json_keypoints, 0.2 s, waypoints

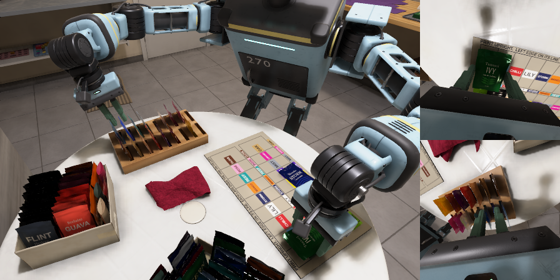R 628 -259 134, -19 20 -96, 76 -59 -27, 19. L 641 306 44, -1 0 -100, -49 -87 0, 63. Base. Camera 991 267 570, -64 -39 -66, -52 85 0
{"right": {"points": [650.8, -283.2, 249.8, 613.6, -247.2, 139.8, 643.4, -270.3, 129.1]}, "left": {"points": [642.1, 305.6, 164.3, 620.8, 269.6, 44.3, 661.4, 342.5, 44.2]}, "base": [0.0, 0.0, 0.000]}

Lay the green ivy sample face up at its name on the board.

{"right": {"points": [661.2, -313.9, 242.2, 617.8, -287.5, 131.7, 650.3, -306.9, 121.3]}, "left": {"points": [642.1, 305.6, 162.3, 621.6, 270.9, 42.3, 660.7, 341.2, 42.2]}, "base": [0.1, 0.1, 0.000]}
